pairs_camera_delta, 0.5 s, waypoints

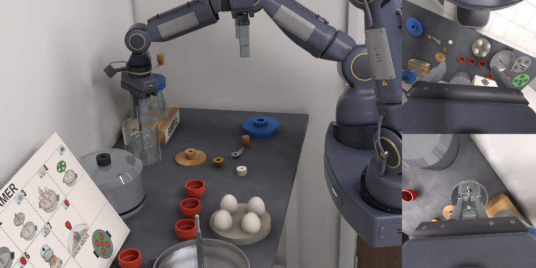R -172 -49 1855, -3 92 39, -62 -33 71, 27. L 93 -206 1500, 7 88 46, 3 46 -89, 110. Base. Camera 951, -7 -88 -47

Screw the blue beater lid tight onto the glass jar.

R: position x=+36 y=-53 z=-10 rotation rx=+0.3 ry=-0.1 rz=-0.8 grip=+39 | L: position x=+0 y=+0 z=+0 rotation rx=+0.0 ry=+0.0 rz=+0.1 | base forward=+0 left=+0 turn_left=+0.0
